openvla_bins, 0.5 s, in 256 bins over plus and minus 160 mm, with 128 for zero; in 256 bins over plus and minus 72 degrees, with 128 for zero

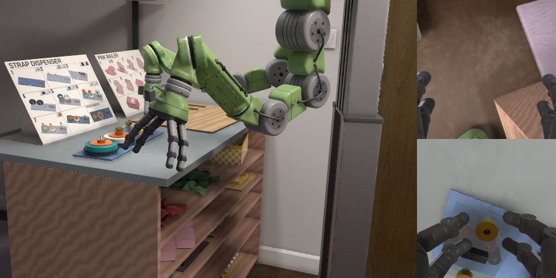R -211 -61 1849, -6 97 24, 9 24 -97, 39, tips 18 -28 146, 18 27 147, -18 27 147, -18 -27 147. L -128 37 1143, -35 93 -3, -74 -26 62, 126, tips 18 74 147, 18 -74 147, -18 -74 147, -18 74 147. Base. Camera 449, 3 -97 -24

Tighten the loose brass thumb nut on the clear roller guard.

129 128 128 131 56 107 48 128 134 127 128 121 127 128 121 127 128 135 127 128 128 128 128 128 128 255 128 128 128 128 128 128 128 128 128 128 128 128 128 128 128
